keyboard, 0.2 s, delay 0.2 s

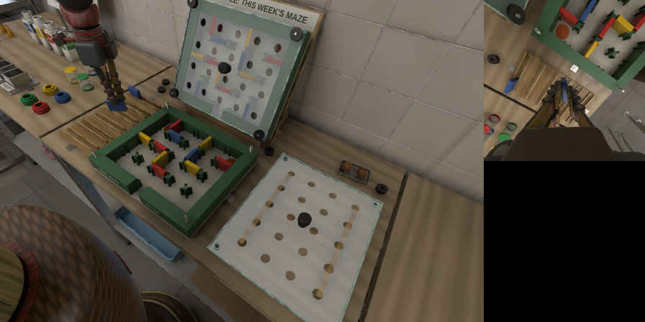R -360 458 631, -1 100 0, 3 0 -100, 12. Base. Camera 1453, 4 76 65, 100 -5 0

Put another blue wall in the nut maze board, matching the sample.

> d16 f1 s44 q15 x3
